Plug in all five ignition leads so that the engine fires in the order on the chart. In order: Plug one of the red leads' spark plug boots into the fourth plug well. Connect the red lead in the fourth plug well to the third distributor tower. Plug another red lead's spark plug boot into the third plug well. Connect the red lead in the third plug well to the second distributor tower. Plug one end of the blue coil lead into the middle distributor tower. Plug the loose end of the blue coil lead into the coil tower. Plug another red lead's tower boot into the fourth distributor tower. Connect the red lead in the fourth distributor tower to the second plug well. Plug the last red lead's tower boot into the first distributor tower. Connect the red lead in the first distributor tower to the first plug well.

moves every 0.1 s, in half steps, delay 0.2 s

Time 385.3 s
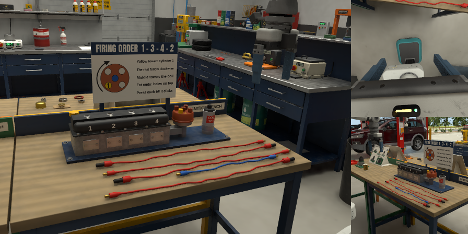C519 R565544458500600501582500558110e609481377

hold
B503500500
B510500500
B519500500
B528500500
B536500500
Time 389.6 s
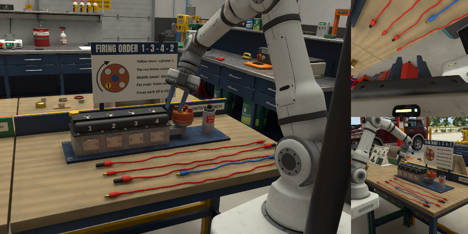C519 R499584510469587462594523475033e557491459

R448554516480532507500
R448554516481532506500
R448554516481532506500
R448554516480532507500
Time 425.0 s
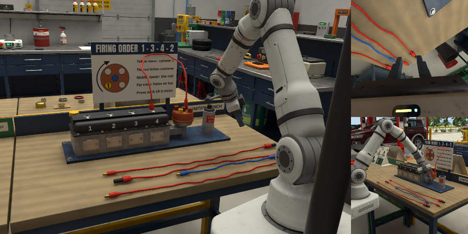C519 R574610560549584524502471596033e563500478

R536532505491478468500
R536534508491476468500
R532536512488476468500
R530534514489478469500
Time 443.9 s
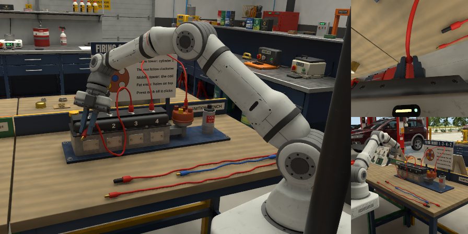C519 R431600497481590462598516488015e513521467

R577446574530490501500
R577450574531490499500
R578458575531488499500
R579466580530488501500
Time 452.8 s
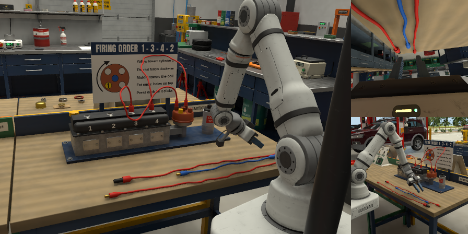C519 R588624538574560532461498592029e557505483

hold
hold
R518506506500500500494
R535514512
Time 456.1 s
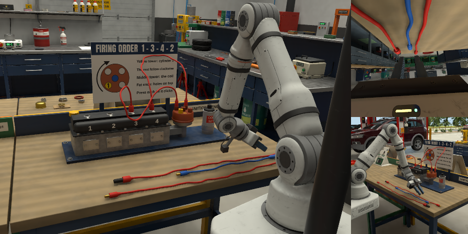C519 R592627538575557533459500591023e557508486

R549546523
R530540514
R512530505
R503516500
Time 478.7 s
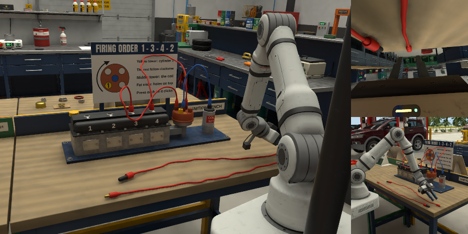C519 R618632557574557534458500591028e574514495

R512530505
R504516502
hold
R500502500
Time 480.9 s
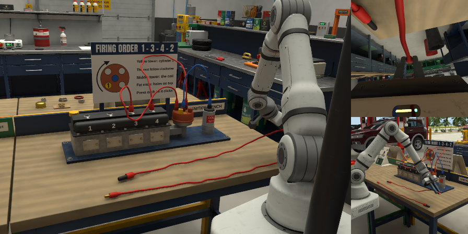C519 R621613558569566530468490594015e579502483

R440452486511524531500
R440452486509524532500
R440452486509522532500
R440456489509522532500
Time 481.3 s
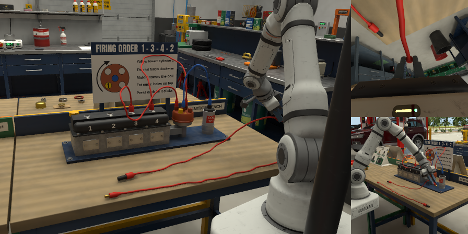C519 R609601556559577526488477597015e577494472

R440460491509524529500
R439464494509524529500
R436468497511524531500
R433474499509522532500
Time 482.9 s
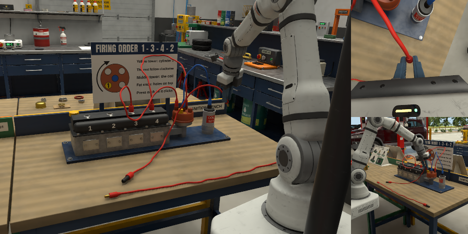C519 R553587562499594534570476567015e570489461

R422512533511522531500
R422512541509522529500
R426512556509520526500
R436514563508516522500
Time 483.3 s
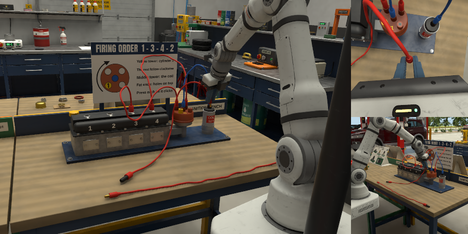C519 R537589568486589543584488553015e566491465

R450514567506510516500
R464510563504506510500
R477506547502504506500
R487502527
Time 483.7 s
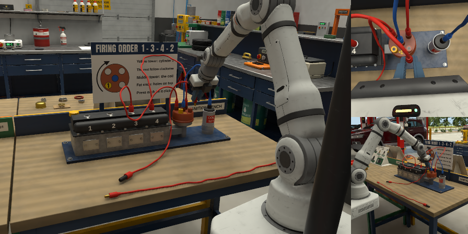C519 R524592580478584550590498543015e561498474

R494500511
hold
hold
hold
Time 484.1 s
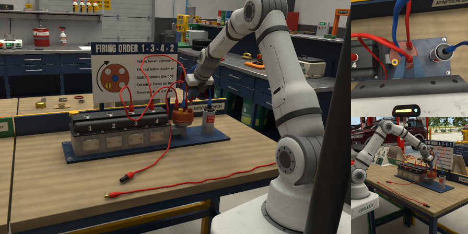C519 R521593587477583551591500541015e559502479

hold
hold
R500508500504500502500
R502518499508500503500
R503522500
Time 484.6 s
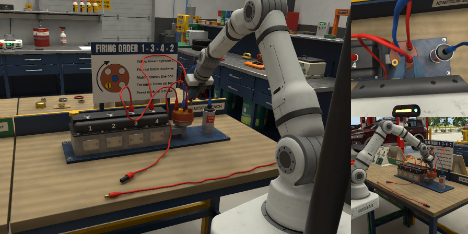C519 R521593587477583551591500541015e559502479

R503520500
R500518500
R500520497
R502522499
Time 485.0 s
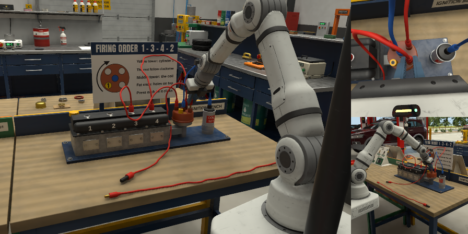C519 R521597587476581554591500541015e559502480

R501530502
R501532502
R501534502
R501530502
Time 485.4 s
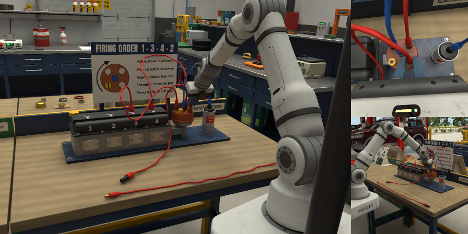C519 R521600587475580555591500541015e559503481

hold
R501520502
R501512502
R501506502
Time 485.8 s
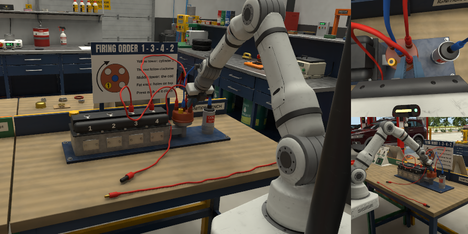C519 R521601587475579556591500541015e559504481

R501500502
R502498499
hold
hold
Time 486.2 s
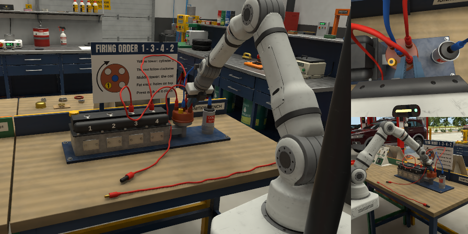C519 R521601587476580554591500541015e559503481

R502498499500500500518
hold
hold
hold
R500500500
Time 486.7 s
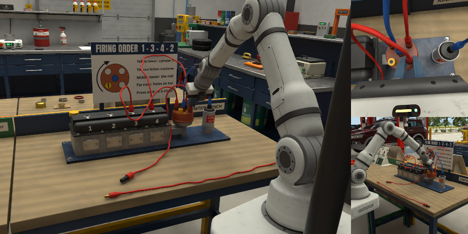C519 R521601587476580554591500541019e559503481

hold
R503498492
R510492478
R522486458497502500500
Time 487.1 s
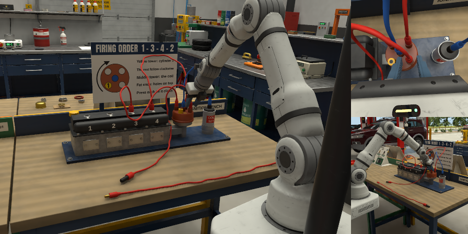C519 R521601587476581554591500541033e559503481

R532482436494502500500
R536480419489506499500
R531480407480510501500
R514486406472514501500
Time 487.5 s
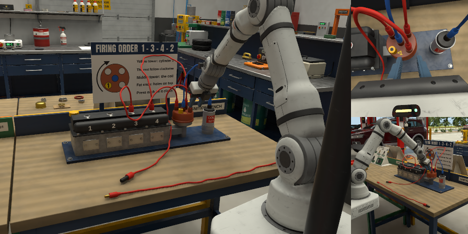C519 R526598577476582552592501540033e561498475

R491494413467514502500
R473500423464516502500
R464502428462516501500
R461502433463516500500
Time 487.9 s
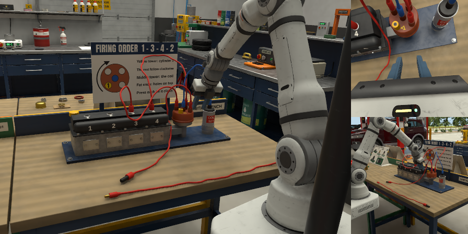C519 R527596559479590538595509530033e564492464

R458502433464516502500
R458504433464518502500
R458502433463516503500
R457502434463516503500
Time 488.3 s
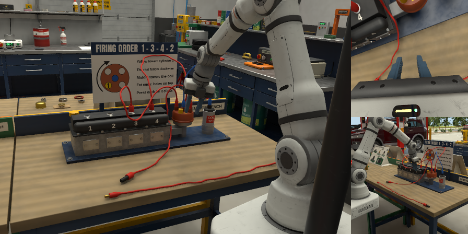C519 R518596545480597517597517515033e561491462

R458504436464516502500
R458508439464516502500
R457510444464516502500
R458514449464516502500
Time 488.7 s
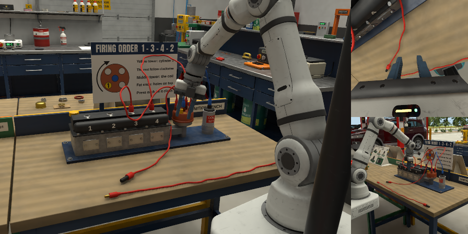C519 R509597532479598495598521499033e557492463

R457520453464516502500
R458524457466516503500
R457530463464518504500
R458534467464518504500
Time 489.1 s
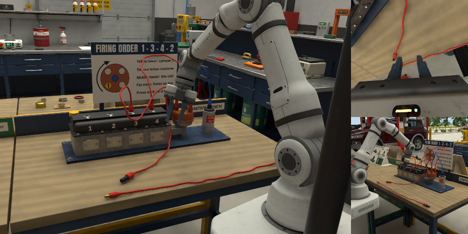C519 R500600522476593474596520482033e553496467

R458540473464516502500
R458544476464516502500
R457548481466516503500
R459550486466518503500
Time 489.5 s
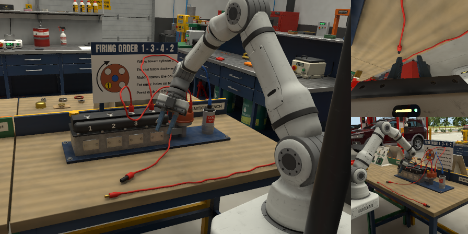C519 R493607517470585457593517468033e547503476

R460552487466516503500
R460552487466516503500
R461548489469516503500
R468540491474514501500
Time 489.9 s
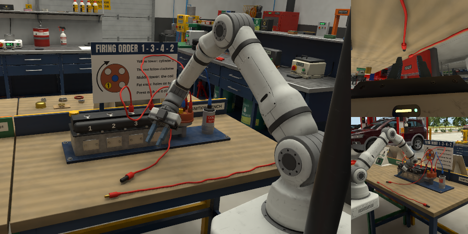C519 R483618513461570440588508453033e540515486

R476528494480510501500
R486516496489506502500
hold
R499500498
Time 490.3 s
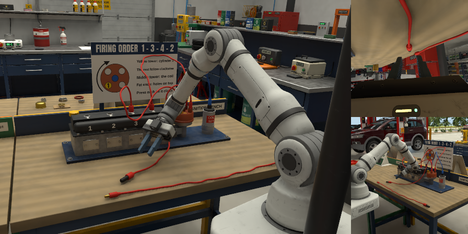C519 R476626512455558432583501445033e536526493

hold
hold
R495504491
R488510476
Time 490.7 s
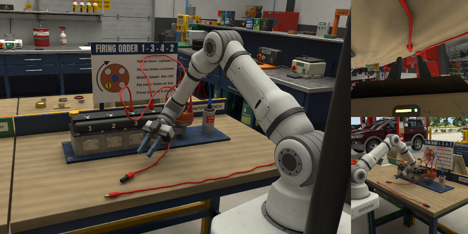C519 R476626511454557432583501444033e535528494

R476518460499500498500
R470524450
R467530447
R471534448
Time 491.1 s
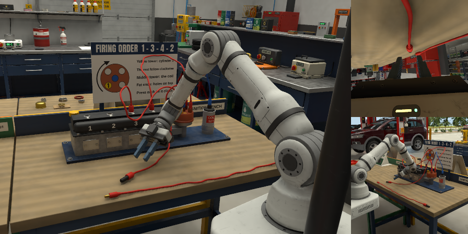C519 R473628507454557432583500444033e533528492

R477538459
R484538472
R490532485
R496522493
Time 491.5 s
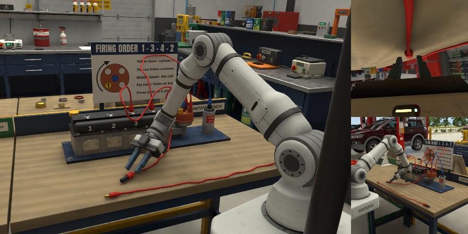C519 R467636497454557432583500444033e527530490

R500512497
hold
R500504500500500497500
hold
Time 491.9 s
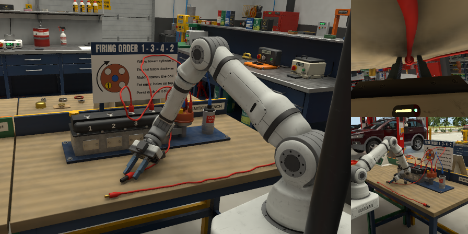C519 R466640495454557432583501444033e525532490

hold
R500504500500500500467
hold
R502504499500500497500
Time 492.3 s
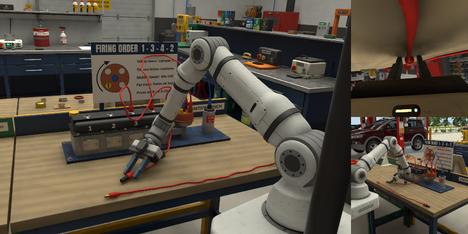C519 R466640495454557432583500445032e525532490

hold
R506500495
R505486496503498497500
R503466497507496499500
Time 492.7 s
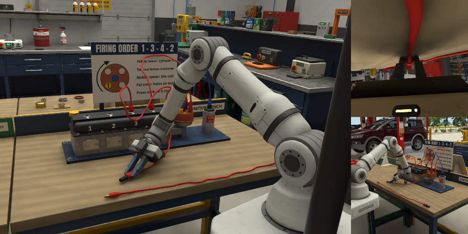C519 R465640496454557432583501444020e525532490

R500436503514492498500
R499418508520488499500
R495416515527486498500
R493426519533484498500
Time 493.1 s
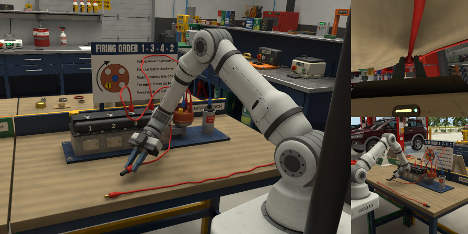C519 R466631496457563435585503447020e527526487

R490438525536482498500
R488446526536482498500
R488452526534482497500
R488454529536482498500
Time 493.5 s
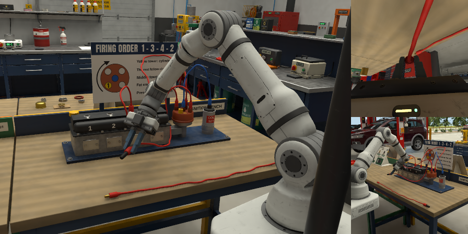C519 R464617500466577446591512459020e530514477

R488456529536482498500
R486454530536482498500
R486454530536482498500
R486456530536482498500
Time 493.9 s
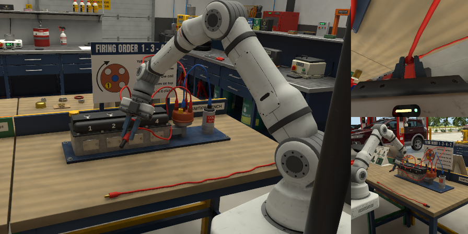C519 R462607506473589463595518475020e531508470

R486458530536484498500
R485458532536484498500
R483460536536482498500
R483462536536482498500
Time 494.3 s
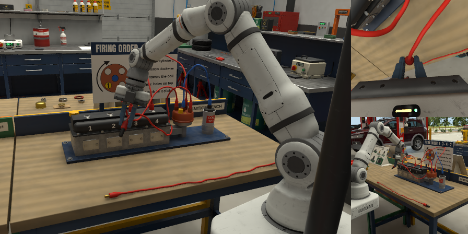C519 R459598512478596483598521492020e532503465

R482466537534482497500
R482468540536482498500
R478474542536482498500
R477478547536482498500
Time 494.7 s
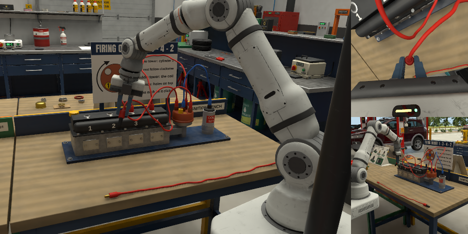C519 R456591520481598505598518509020e532501460

R474486549536484498500
R470492555536484498500
R466496561536482498500
R462500570536482498500
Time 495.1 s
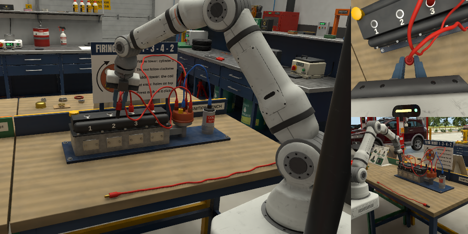C519 R451587530481595526596512525020e530502459

R460506579531484499500
R458508583526488499500
R462510578518492500500
R468510567513494500500
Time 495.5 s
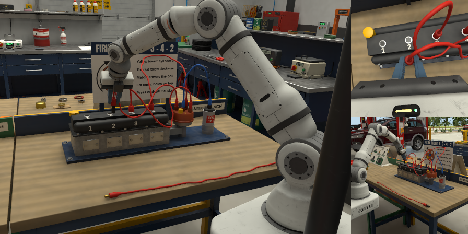C519 R444587545479587545593503538020e525507462

R480506547
R487502527504498502500
hold
R500498503
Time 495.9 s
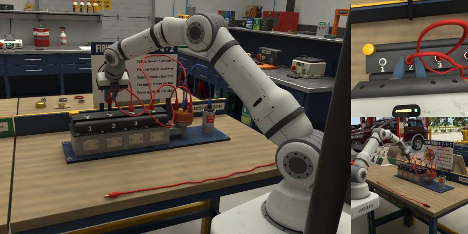C519 R438589557478584550591500541020e520516469

hold
hold
hold
hold
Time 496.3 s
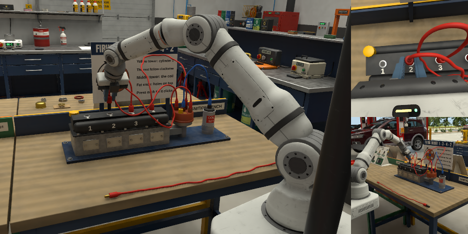C519 R438589558477583551591500541020e519517470

R501508502504502499500
R501518502507500496500
R500522500507500496500
R500520500
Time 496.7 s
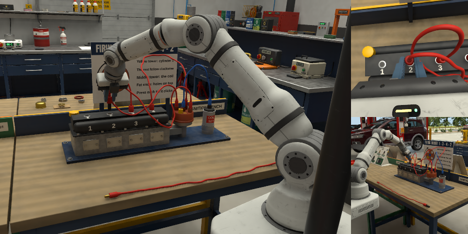C519 R438590558478582552591499541020e519517470

R500520500
R500520500
R502524499
R501528502
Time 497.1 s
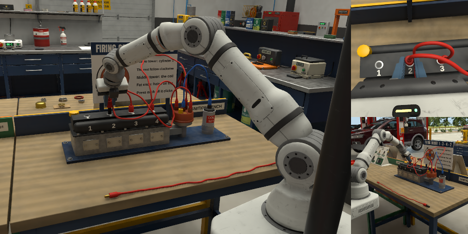C519 R437594558479581554591497541020e518518470

R503532500
R501536502
R501538502
R501542502
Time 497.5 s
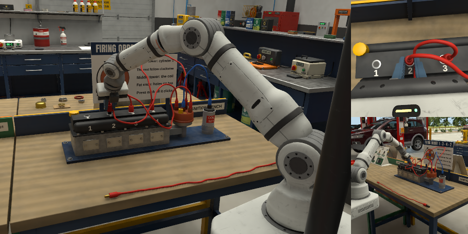C519 R438598558478581554591497541020e517519470

R501532502
hold
R501520502
R501512502
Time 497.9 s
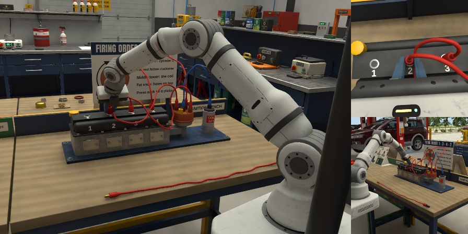C519 R438600558478580555591497541020e517520471

R501506502
R501500502
R501498502
hold
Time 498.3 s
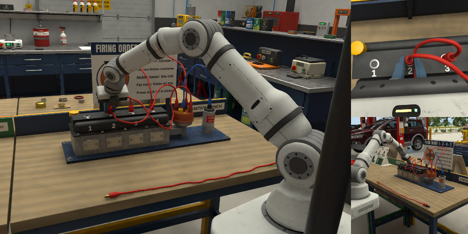C519 R437600558478581555591497541020e517520471

hold
R501498502500500500515
R501498502500500500508
hold
hold
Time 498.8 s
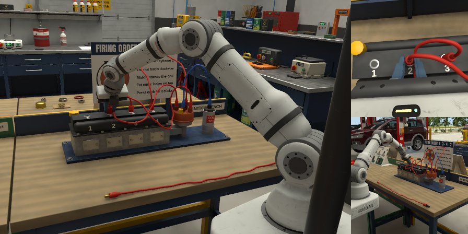C519 R437600558478581554591497541020e517520471

R503498492
R512494477
R523486456497502500500
R532480436494504502500
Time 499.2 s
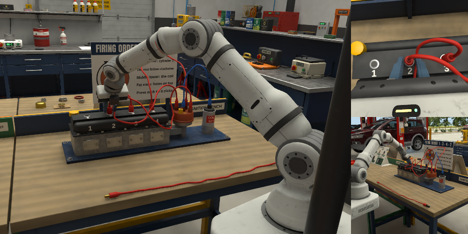C519 R438600558478581554591497541027e517519470

R538478422488508505500
R545480411481514506500
R543486412475518508500
R537494420471522509500
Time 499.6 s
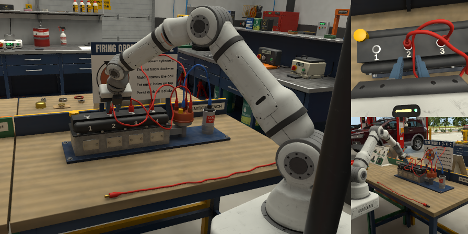C519 R442597548478582552592499539028e522510464

R533500432469522511500
R530504437468522509500
R528504441469522511500
R527504442469524511500
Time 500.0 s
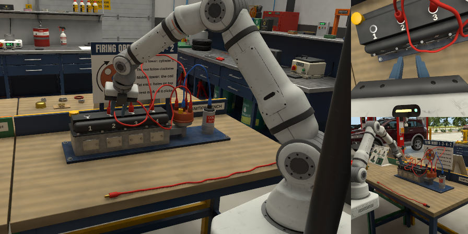C519 R451595529478590539596513524028e529501457

R528502444469524511500
R528504444469522511500
R527504445469522511500
R525504444469522511500
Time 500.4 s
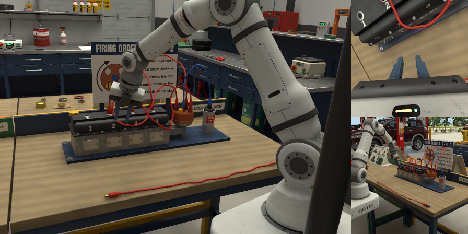C519 R456596517476594523597524504028e535497454

R525502444469522511500
R527502445469522511500
R525506447469522511500
R524508448469522511500
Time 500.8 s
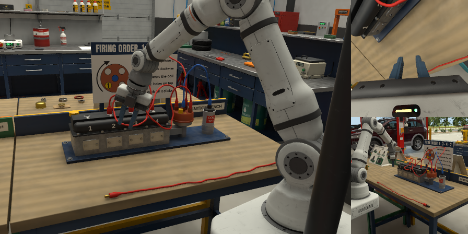C519 R461597506470595508594531483028e540493451

R522512449471522509500
R522512455471522509500
R520518456469522511500
R518522460469522511500
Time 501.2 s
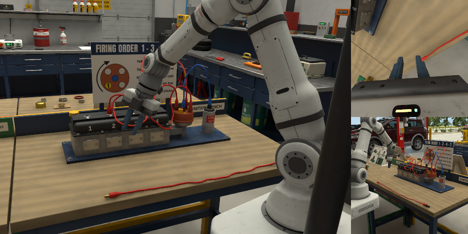C519 R465598496463593495588533465028e545491449

R517526462469522511500
R515528466469522511500
R514532467469522511500
R512534471469522511500
